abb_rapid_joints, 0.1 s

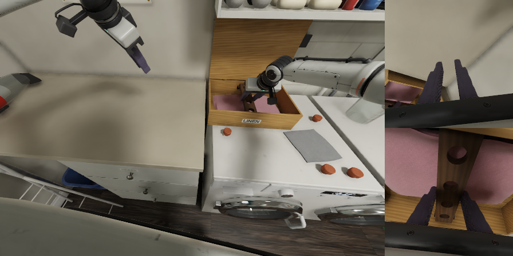R joints 99 19 -119 57 91 -44 39, 742 -170 79, 55 5 -83, -10 100 0, 49. L joints 115 52 -92 99 85 -84 13, 571 272 280, 50 1 -87, 49 82 29, 24. Torso joints 366. Base. Camera 147 14 481, 64 12 -76, 18 -98 0
T_ROB_R: MoveAbsJ [98.8,19.0,-119.3,57.4,90.8,-44.4,38.9], vmax, fine, tool0;
T_ROB_R: g_MoveTo 49.0;
T_ROB_L: MoveAbsJ [114.6,52.4,-92.5,99.2,85.4,-84.3,12.5], vmax, fine, tool0;
T_ROB_L: g_MoveTo 24.1;
Set_torso [365.6];
Set_base [0.0,0.0,0.0];

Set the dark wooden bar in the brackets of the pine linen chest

T_ROB_R: MoveAbsJ [97.3,17.5,-118.0,53.7,93.3,-46.8,35.1], vmax, fine, tool0;
T_ROB_R: g_MoveTo 38.8;
T_ROB_L: MoveAbsJ [114.7,52.4,-92.5,99.3,85.4,-84.4,12.6], vmax, fine, tool0;
Set_base [0.0,0.1,0.0];
